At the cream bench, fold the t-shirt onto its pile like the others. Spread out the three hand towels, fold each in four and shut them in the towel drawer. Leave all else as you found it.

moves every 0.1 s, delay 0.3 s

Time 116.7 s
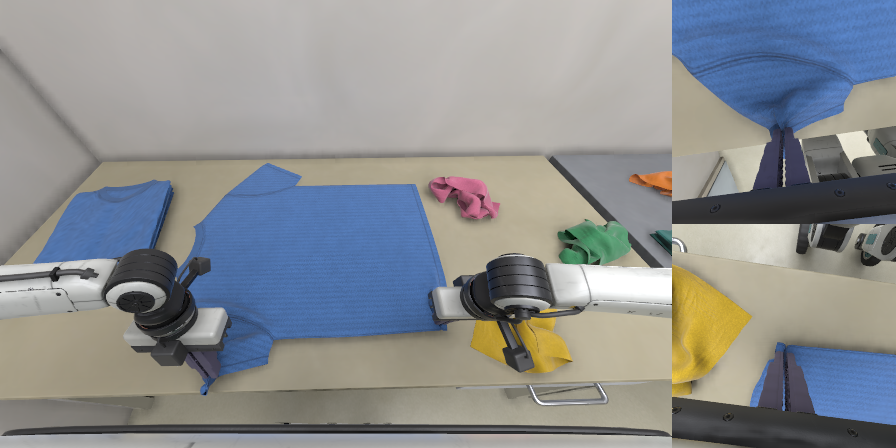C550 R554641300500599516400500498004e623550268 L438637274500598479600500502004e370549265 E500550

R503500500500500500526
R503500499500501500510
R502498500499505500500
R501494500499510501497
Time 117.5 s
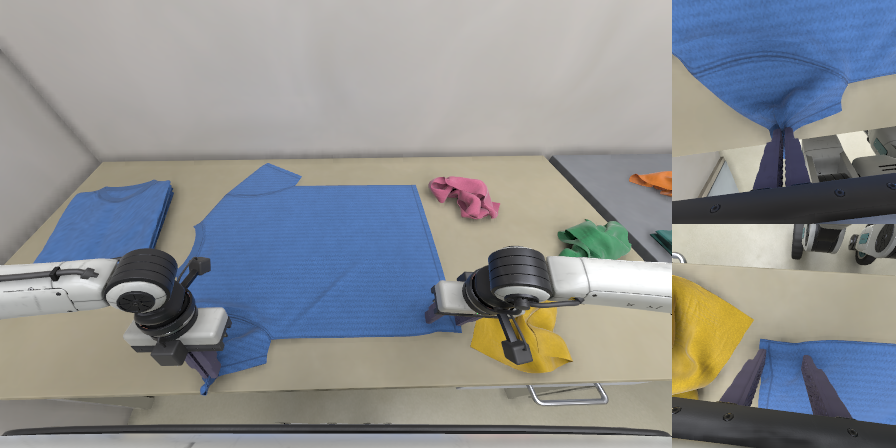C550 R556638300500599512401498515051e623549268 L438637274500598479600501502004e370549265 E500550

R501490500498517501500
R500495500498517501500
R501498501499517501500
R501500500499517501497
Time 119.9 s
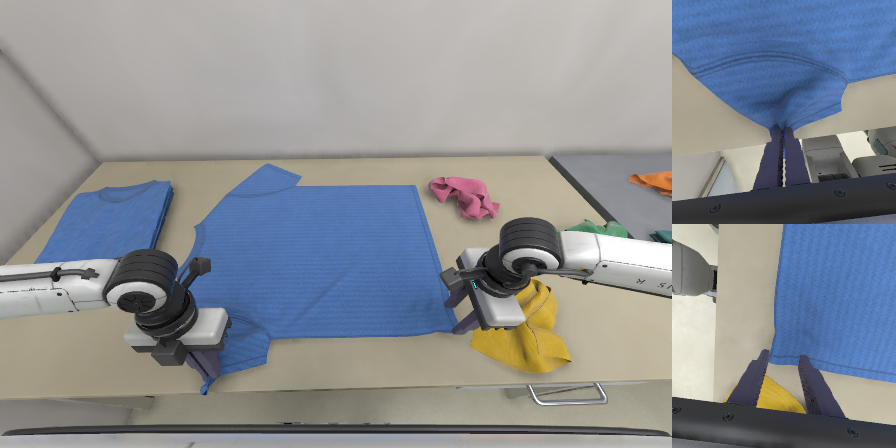C550 R560636299500600500498500600045e624550266 L438637274500598479600500502004e370549265 E500550

R503515498
R502511499
R500508500
R500506500
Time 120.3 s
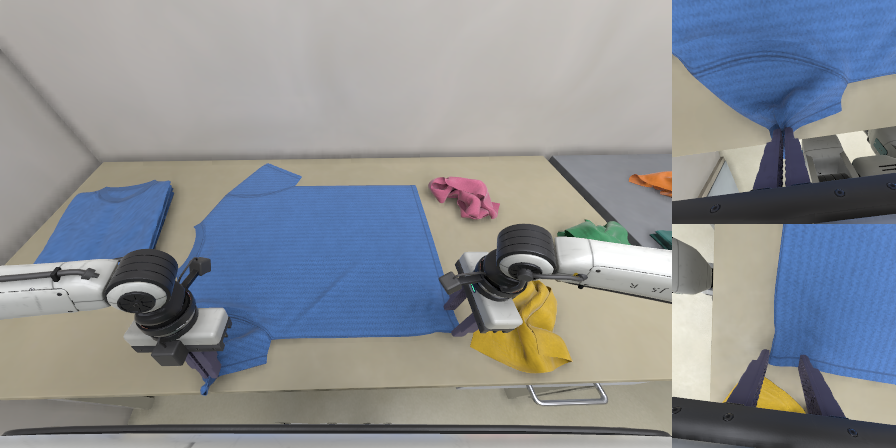C550 R561641299500600500498500600039e624551265 L438637274500598479600500502004e370549265 E500550

R500503500500500500497
R500503500500500500490
hold
R500502498499500500509
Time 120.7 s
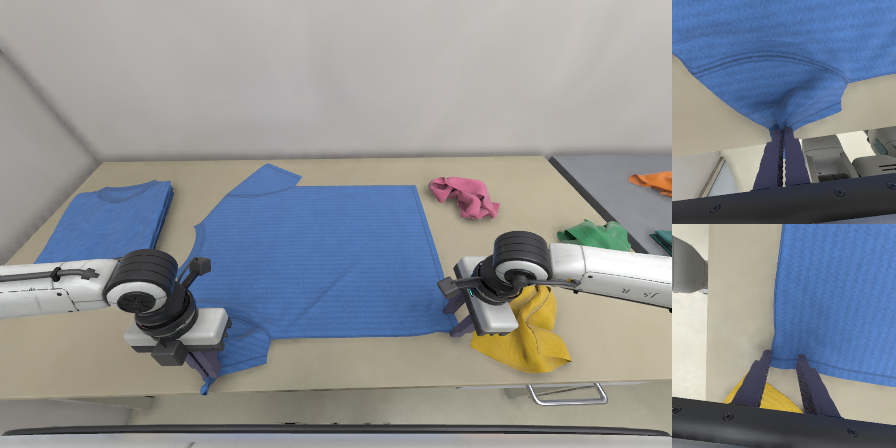C550 R561643299500600500498500600036e624552265 L438637274500598479600500502004e370549265 E500550

hold
R500502499499500500503
R500502501
R500502504499500500490
R501502505500500500490
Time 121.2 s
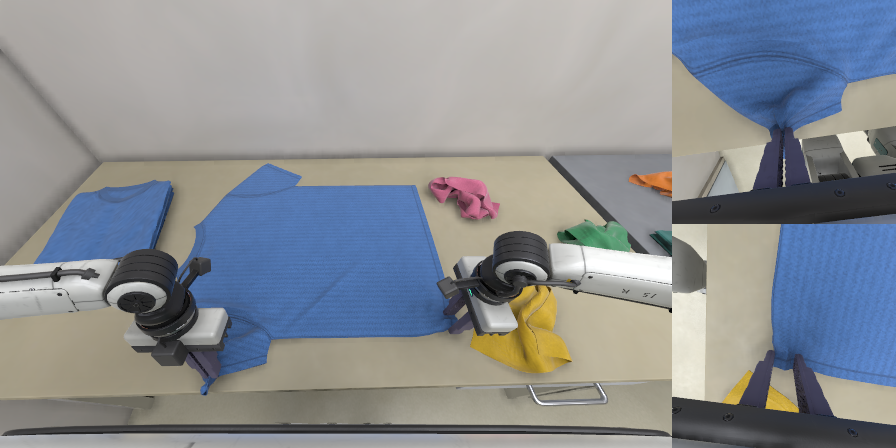C550 R561643299500600500498500600036e624552265 L438637274500598479600500502004e370549265 E500550

R501503505500500500490
R501502504
R500502504499500500490
R500502504499500500490
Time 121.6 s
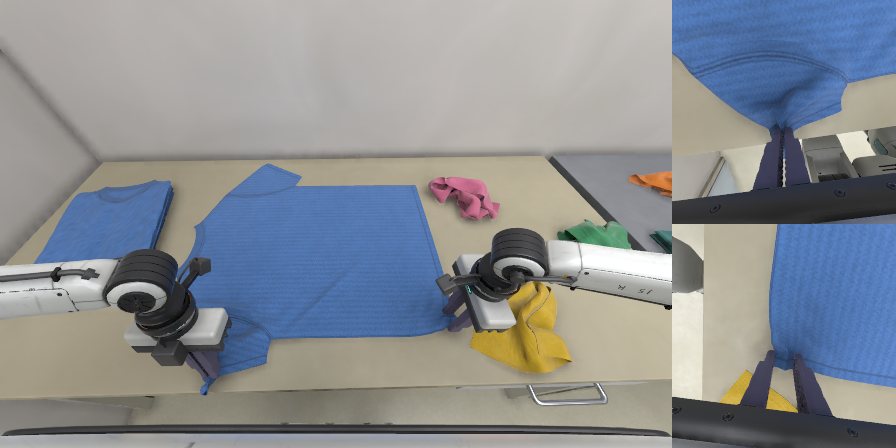C550 R561643301500600500498500600027e624552266 L438637274500598479600500502004e370549265 E500550

R501502502499500500491
R501502502
R500502502
hold
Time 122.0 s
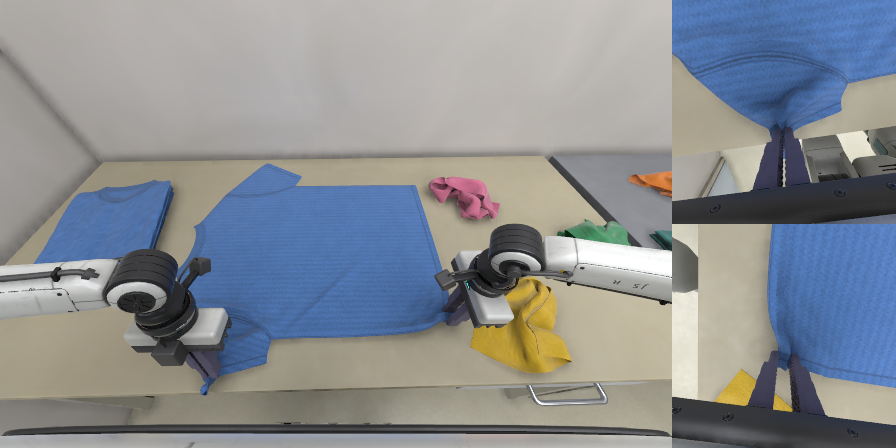C550 R561643302500600500498500600017e623552267 L438637274500598479600500502004e370549265 E500550

R500503500500500500497
hold
hold
R500502500
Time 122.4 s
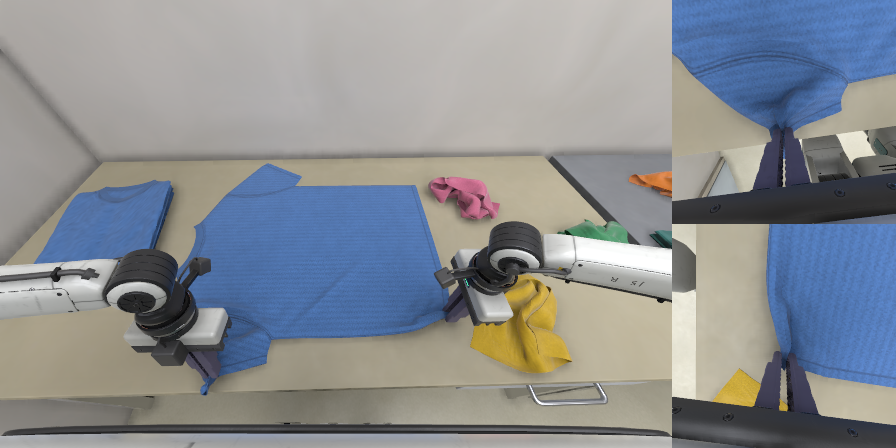C550 R561643303500600500498500600005e623552267 L438637274500598479600500502004e370549265 E500550

hold
R500502500500500500490
hold
hold
hold
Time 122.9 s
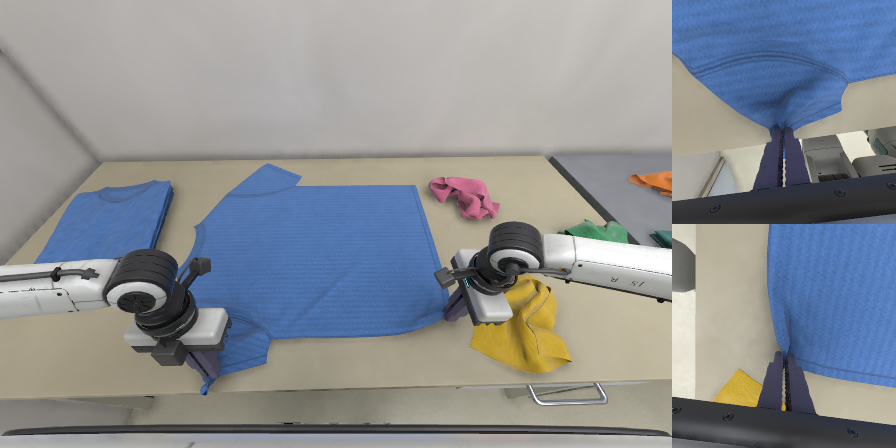C550 R561643303501600500498500600004e623552267 L438637274500598479600500502004e370549265 E500550

R500497502
R500491504
R500487506
R500487505
R500492503
R500498501
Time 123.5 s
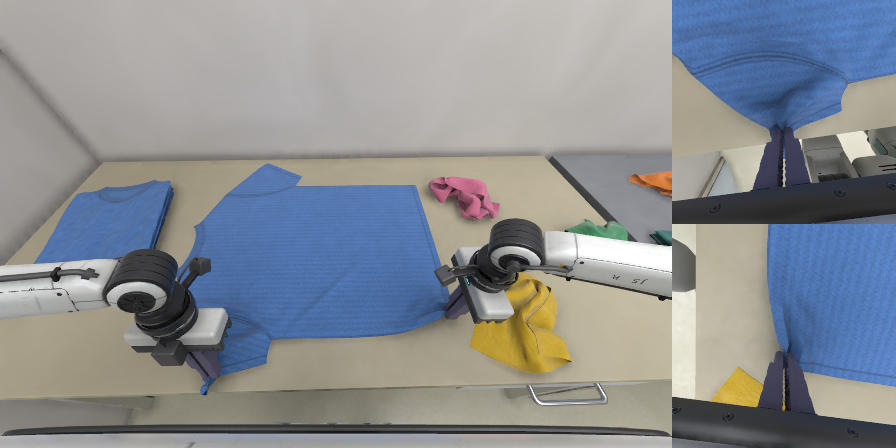C550 R561640304500600500498500600004e623551267 L438637274500598479600500502004e370549265 E500550

hold
hold
R500497503498500500500 L500490510499500500500
R500494505496500500500 L500480520
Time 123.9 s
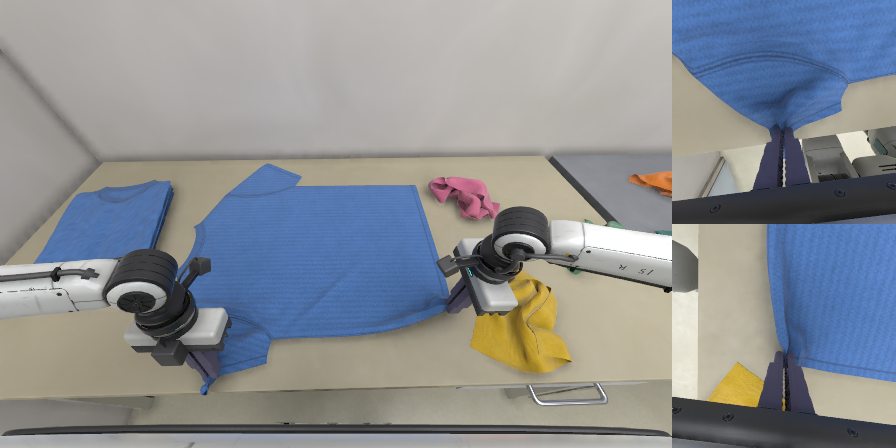C550 R561637305500600500498500600004e623551268 L438637274500598479600500502004e370549265 E500550

R500492508495500500500 L501477525498500500500
R500493508495500500500 L500479525498500500500
R500494508495500500500 L500481525498500500500
R500494509496500500500 L500482526
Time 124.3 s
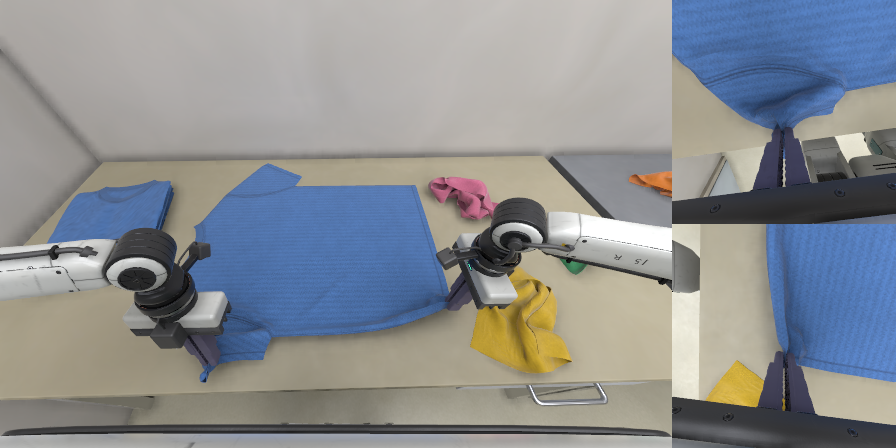C550 R561635308500600494498506600004e622550270 L438629283500597477600500502004e371547268 E500550

R500494510495500500500 L500483528499500500500e508491513
R500495511493500500500 L500484528e509490514
R500495513492500499500e487498517 L500486529499500500500
R500495514492501499500e486496517 L500487530498500500500
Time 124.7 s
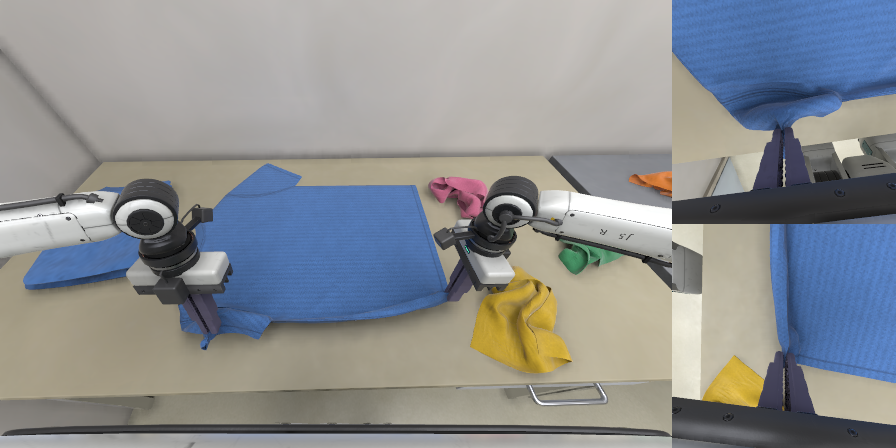C550 R561632311500599487498513599004e619550275 L438622293500597475600500502004e374543273 E500550

R499497513493500500500 L500490531
R500499514493500500500 L500495531499500500500
R500500516493500500500 L500500531499500501500
R500502516492500499500 L500505532499500501500
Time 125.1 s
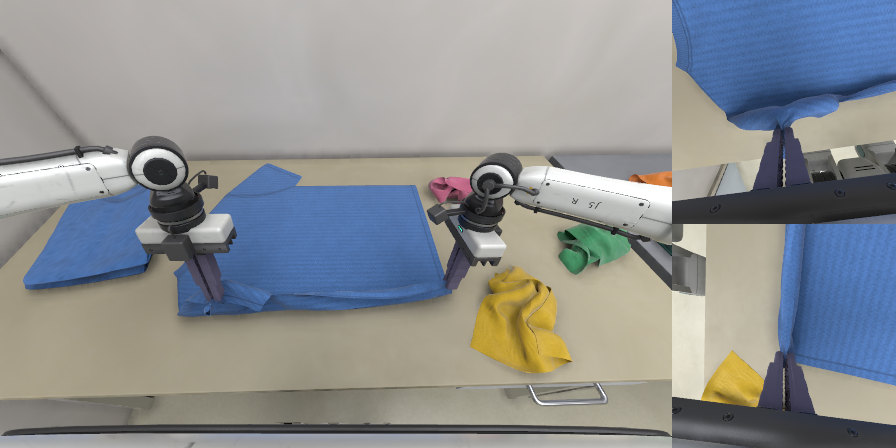C550 R561631317501597475498525597004e613549282 L438616306501596473600500502004e379540279 E500550

R500504516492500499500 L500510532499500500500
R500505517493500500500 L500513531499500500500
R500506516493500500500 L500515529499500500500
R500507514493500499500 L500516526
